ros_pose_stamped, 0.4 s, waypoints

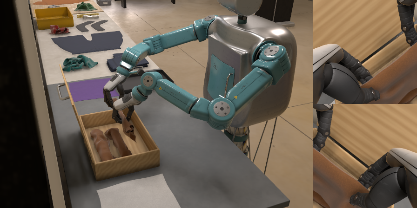R 597 -70 1025, -1 20 -98, 99 11 2, 12, tips 17 27 125, 22 54 126, 9 54 127. L 596 52 1023, 0 -21 -98, -100 9 -2, 12, tips 17 -28 125, 21 -55 126, 9 -55 126. Base. Camera 874 1184 1736, -31 -82 -48, -94 35 0
right_pose: {position: {x: 0.5970, y: -0.0702, z: 1.0249}, orientation: {x: -0.661, y: -0.743, z: -0.075, w: 0.071}}
right_gripper: {position: 0.0122}
right_thumb: {thumb_x: 0.0167, thumb_y: 0.0267, thumb_z: 0.1251}
right_index: {index_x: 0.0216, index_y: 0.0541, index_z: 0.1261}
right_middle: {middle_x: 0.0088, middle_y: 0.0538, middle_z: 0.1270}
left_pose: {position: {x: 0.5964, y: 0.0521, z: 1.0232}, orientation: {x: 0.672, y: -0.733, z: 0.078, w: 0.070}}
left_gripper: {position: 0.0123}
left_thumb: {thumb_x: 0.0171, thumb_y: -0.0279, thumb_z: 0.1254}
left_index: {index_x: 0.0212, index_y: -0.0551, index_z: 0.1257}
left_middle: {middle_x: 0.0092, middle_y: -0.0552, middle_z: 0.1257}
base: {forward: 0.0000, left: 0.0000, turn_left: 0.000}

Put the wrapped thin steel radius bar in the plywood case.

right_pose: {position: {x: 0.6046, y: -0.0699, z: 0.9409}, orientation: {x: -0.661, y: -0.743, z: -0.072, w: 0.074}}
right_gripper: {position: 0.0000}
right_thumb: {thumb_x: 0.0196, thumb_y: 0.0675, thumb_z: 0.1077}
right_index: {index_x: 0.0187, index_y: 0.0293, index_z: 0.1136}
right_middle: {middle_x: 0.0047, middle_y: 0.0377, middle_z: 0.1182}
left_pose: {position: {x: 0.6037, y: 0.0524, z: 0.9392}, orientation: {x: 0.671, y: -0.734, z: 0.073, w: 0.075}}
left_gripper: {position: 0.0000}
left_thumb: {thumb_x: 0.0202, thumb_y: -0.0696, thumb_z: 0.1069}
left_index: {index_x: 0.0192, index_y: -0.0299, index_z: 0.1129}
left_middle: {middle_x: 0.0054, middle_y: -0.0408, middle_z: 0.1181}
base: {forward: -0.0001, left: 0.0001, turn_left: 0.000}
